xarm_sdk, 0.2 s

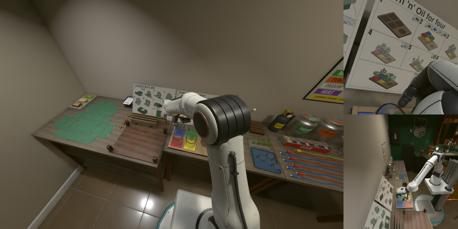R 635 256 133, 0 0 -100, 86 -51 0, 33, tips 21 29 177, 21 105 178, 9 62 102, -13 56 91, -30 55 83. Base. Camera 22 178 816, 70 17 -69, 24 -97 0
arm.set_servo_cartesian([634.7, 256.3, 133.2, 179.8, 0.0, 59.4])
arm.set_gripper_position(207)
arm.move_thumb(21.4, 29.0, 176.7)
arm.move_index(21.4, 104.6, 178.0)
arm.move_middle(8.7, 62.4, 102.5)
arm.move_ring(-13.5, 55.9, 90.8)
arm.move_little(-30.3, 54.6, 82.7)
base.move(0.0, 0.0, 0.0)

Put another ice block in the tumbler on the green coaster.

arm.set_servo_cartesian([634.6, 248.9, 158.1, 179.8, 0.1, 56.9])
arm.set_gripper_position(208)
arm.move_thumb(21.2, 28.9, 176.7)
arm.move_index(21.3, 104.2, 177.9)
arm.move_middle(8.6, 62.8, 104.5)
arm.move_ring(-14.5, 56.9, 92.8)
arm.move_little(-30.3, 55.6, 84.7)
base.move(0.0, -0.1, 0.0)
